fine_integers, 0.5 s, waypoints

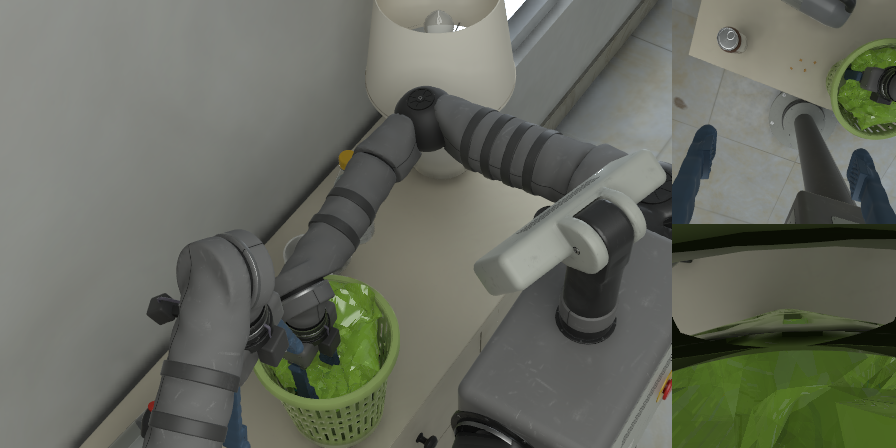R 406 69 891, 0 0 -100, 13 -99 0, 56. L 298 264 1270, 0 0 -100, 17 -99 0, 124. Camera -195 639 2400, 40 -44 -80, -82 -57 -9
40620,6910,89074,31352,1991,10,5635,29834,26446,126959,31281,2622,-15,12400

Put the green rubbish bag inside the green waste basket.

40562,6840,103200,31358,1999,16,5635,29836,26444,126958,31281,2622,-15,12400
